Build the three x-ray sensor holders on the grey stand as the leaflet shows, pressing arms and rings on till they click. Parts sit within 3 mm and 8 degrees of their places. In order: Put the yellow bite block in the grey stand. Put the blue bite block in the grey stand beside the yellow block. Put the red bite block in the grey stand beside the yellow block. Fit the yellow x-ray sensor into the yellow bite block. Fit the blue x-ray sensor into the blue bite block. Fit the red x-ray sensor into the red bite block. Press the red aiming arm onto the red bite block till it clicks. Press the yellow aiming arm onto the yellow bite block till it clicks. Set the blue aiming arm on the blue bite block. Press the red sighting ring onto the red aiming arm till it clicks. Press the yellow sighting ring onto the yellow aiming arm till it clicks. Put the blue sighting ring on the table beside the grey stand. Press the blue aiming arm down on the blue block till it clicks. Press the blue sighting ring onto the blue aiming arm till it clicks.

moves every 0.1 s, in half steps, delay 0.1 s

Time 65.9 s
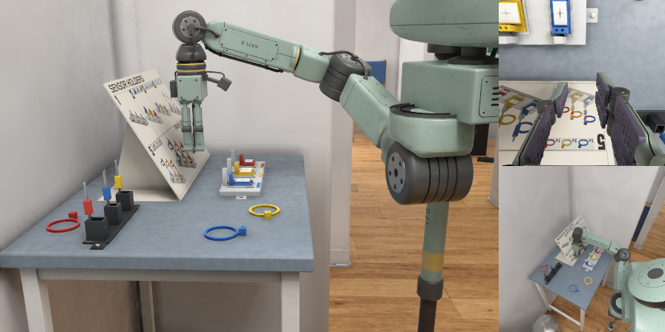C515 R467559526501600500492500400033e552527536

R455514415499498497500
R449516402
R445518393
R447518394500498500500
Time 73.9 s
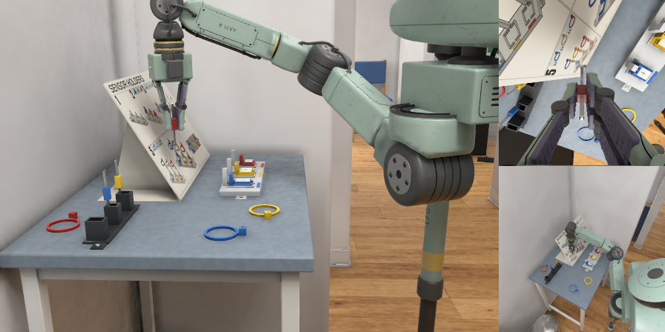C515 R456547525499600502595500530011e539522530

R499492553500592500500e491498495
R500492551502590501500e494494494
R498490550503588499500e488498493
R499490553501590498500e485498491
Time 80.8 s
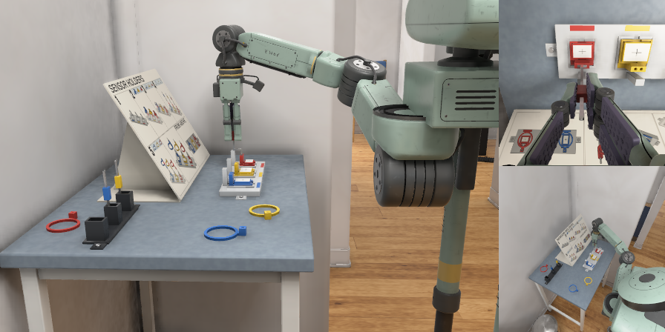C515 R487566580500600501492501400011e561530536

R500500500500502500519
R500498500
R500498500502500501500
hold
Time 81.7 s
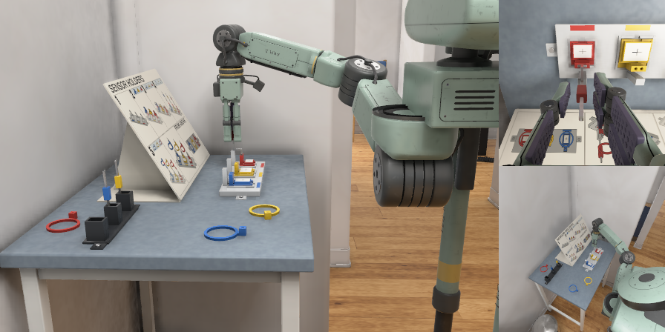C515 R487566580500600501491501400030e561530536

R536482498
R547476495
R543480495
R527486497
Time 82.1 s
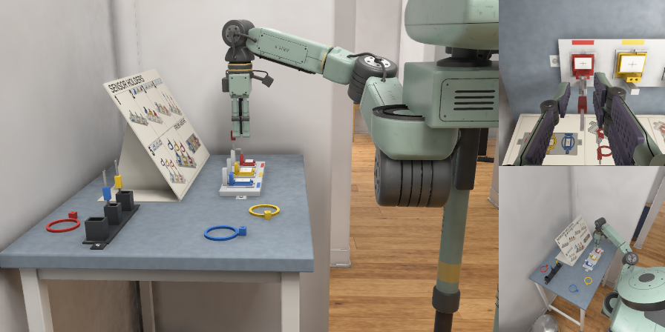C515 R495561580500600502491502400030e570528535

R512494500
R504498500
hold
R500500500
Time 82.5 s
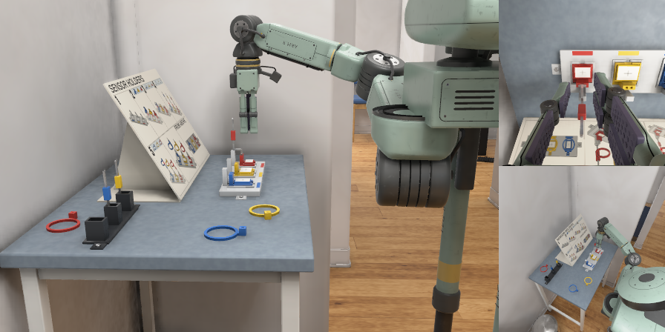C515 R498560579500600501491501400030e571527534

R498500499500498500503
R496496491500492500503
R492492482498482499503
R486486464498466499500
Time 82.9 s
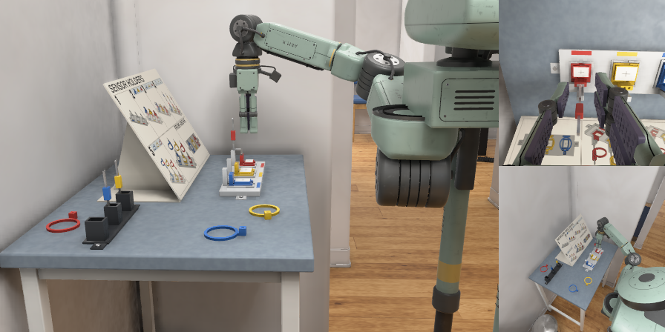C515 R497560578500600501495501400033e571527534

R476482446499448502500
R467480427499432502500e499486495
R460482411497420501500e492480493
R451486399497414501500
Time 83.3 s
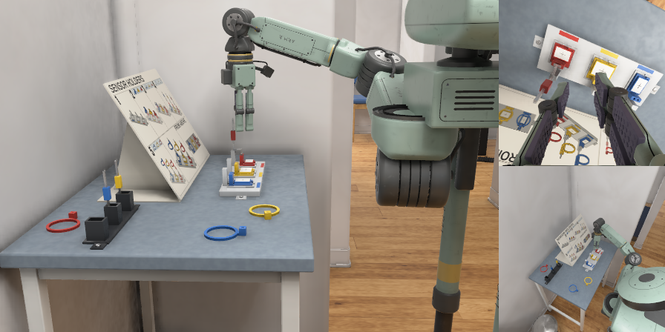C515 R490555563499600500544500410033e571524533

R446490396497412501500
R446494396496412500500
R444494395497412498500
R444494395498414499500
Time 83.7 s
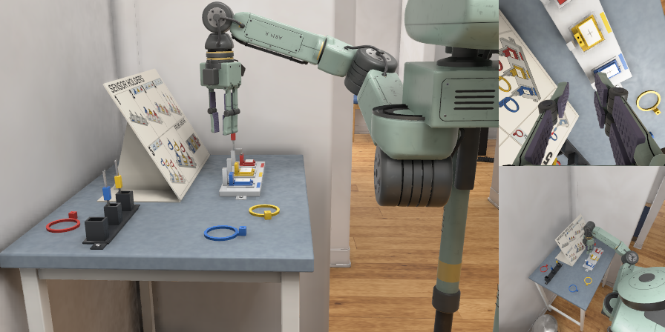C515 R480554543500600499586499449033e565524533

R444494395496412500500e442488491
R446494396496412500500e438484487
R444494395498412499500
R442496401498414499500
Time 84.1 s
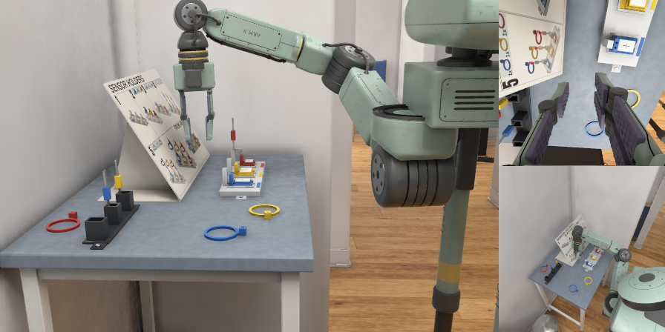C515 R468552520502600498599498512033e553522532

R437496409498414499500
R425500430498416499500
R414504454498422499500e411492461
R399508478498424499500e409492453
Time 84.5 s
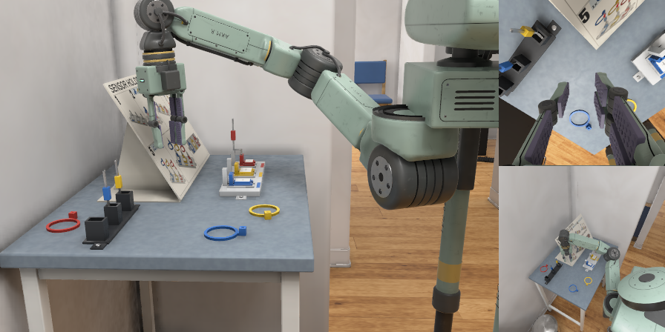C515 R453552503505600499573497568033e534523527

R389508495500426500500
R392516506499432502500
R398526512501438503500
R420540513501452503500
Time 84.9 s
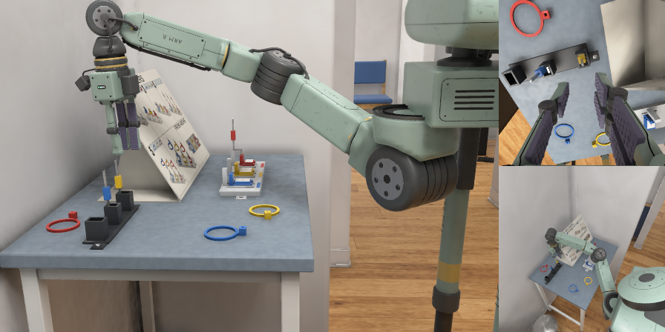C515 R430555501506600501529498596033e513524516

R442550512501466503500
R465556512501482503500
R482552510
R493538508502500501500
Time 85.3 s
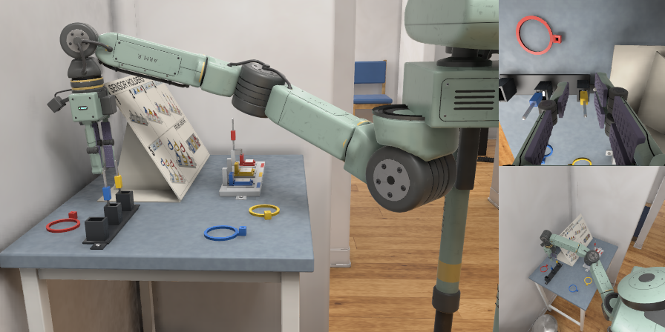C515 R420565503505600502507498600033e503530510

R497524505502500501500
R499510502
R501504503
hold
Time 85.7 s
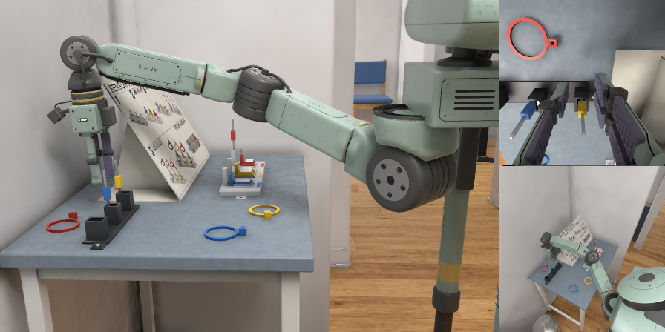C515 R419570504505600503507497600033e503532511

R500502500
hold
R500500500
R502500501
R509504501
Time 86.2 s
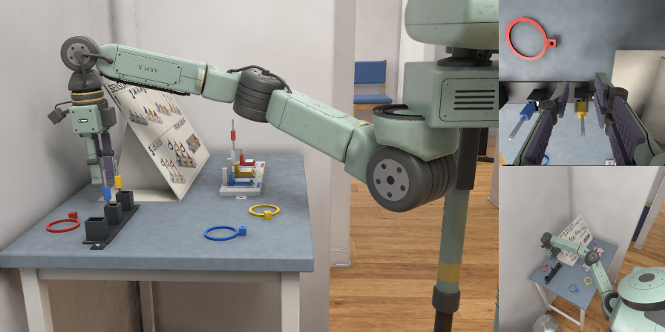C515 R419570504504600503507497600033e503532511

R519508500499498502500
R532512498
R536514498
R531512499
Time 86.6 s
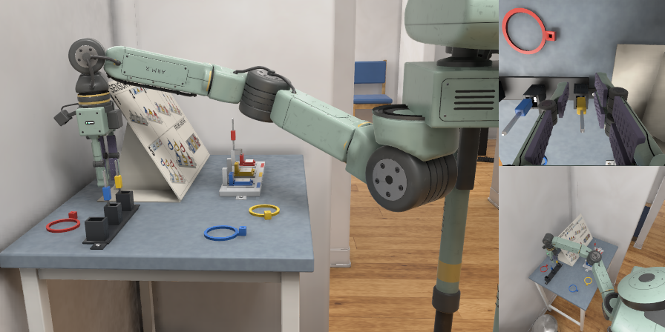C515 R423571504504600503506497600033e507533515

R522508499500500500500e521494515
R513504498e517490507
hold
hold
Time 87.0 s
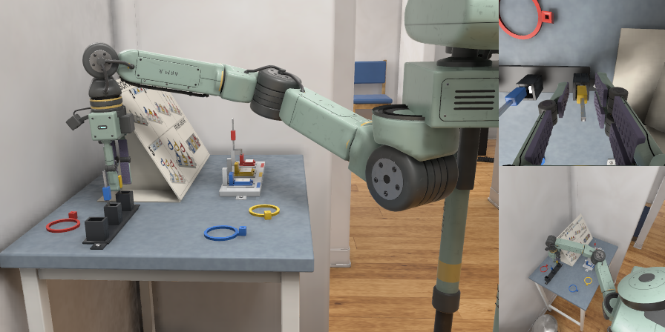C515 R428573504503600503506497600033e512533519

R498500499500500500467
hold
hold
hold
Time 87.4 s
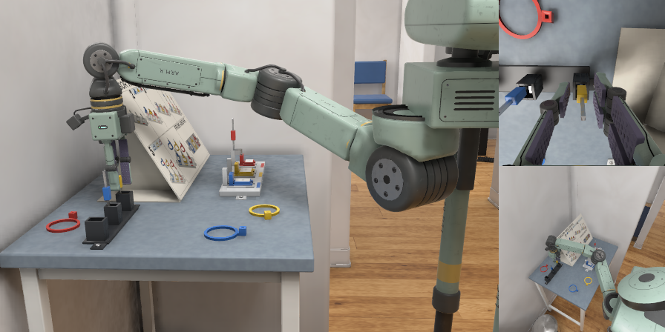C515 R428573503503600503506497600027e512532519

hold
hold
hold
hold
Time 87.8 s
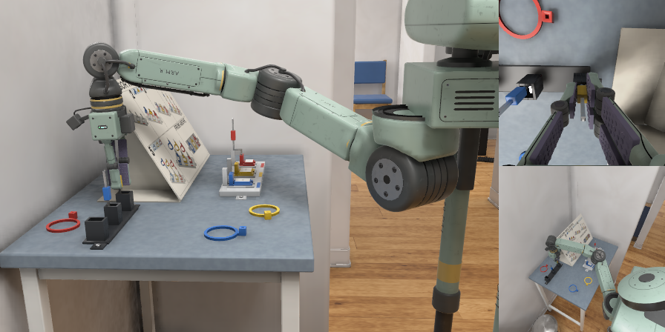C515 R428573503503600503506497600012e512532519

hold
hold
hold
R500492500
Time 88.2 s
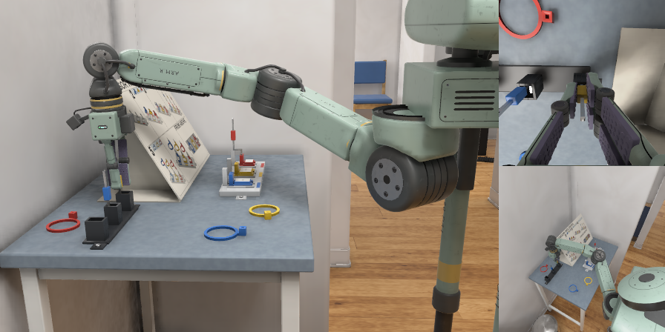C515 R428573503503600503506497600011e512532519

R500480500
R499458502
R499442502
R502446501
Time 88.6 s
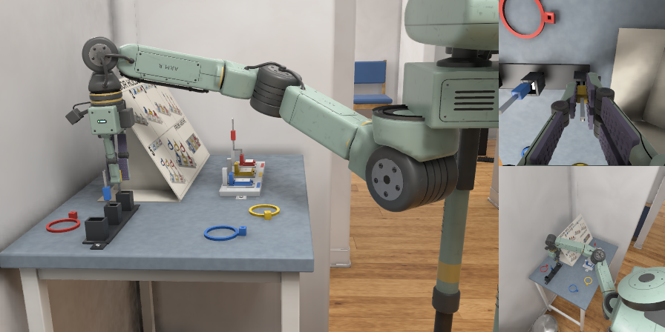C515 R428569503503600503506497600011e512530518

R502460501
R500478500
hold
hold
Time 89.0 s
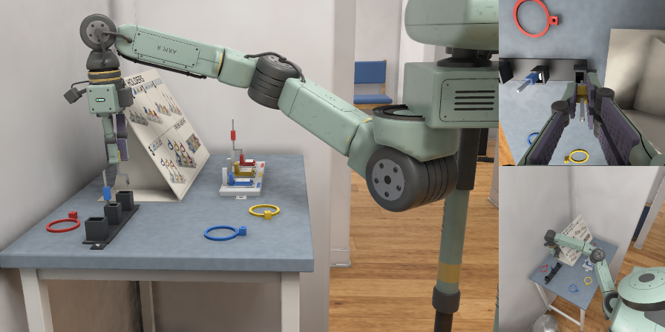C515 R428560504503600503506497600011e511526516

hold
R509500501
R522498502
R545498506
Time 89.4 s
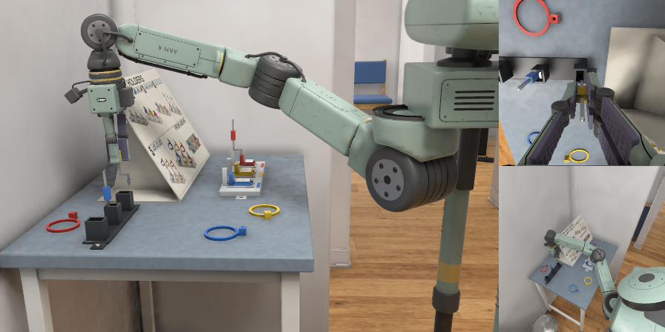C515 R429560504503600503506497600011e511526516

R566496511
R586496516498502499500
R599496521
R600496536497500501500
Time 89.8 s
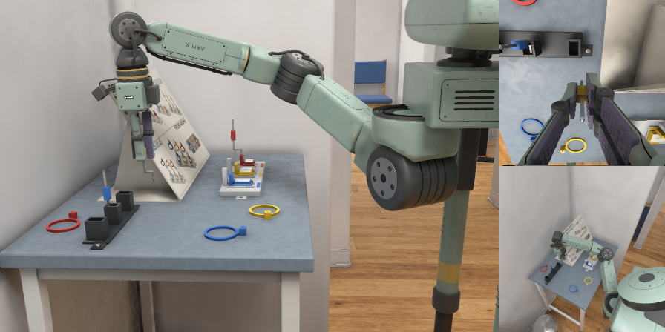C515 R444559506502600503507497600011e523525524

R591494551
R578494569e585498525
R565496583498502499500e578486514
R561494597498502499500e573492511
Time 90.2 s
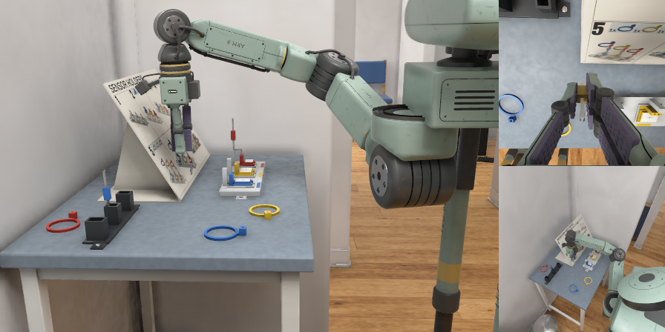C515 R462558518501600502507498600011e543526532

R556494598
R555496600500500500500
R554496602499502502500
R552500593
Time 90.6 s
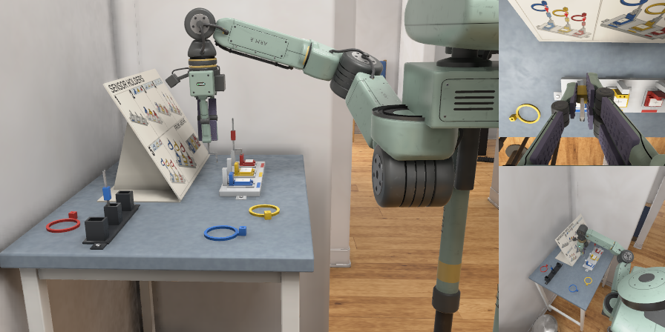C515 R474557539501600501508499600011e557526534

R544506582e538496499
R536510565e532484493
R525512545e521490496
R514514524
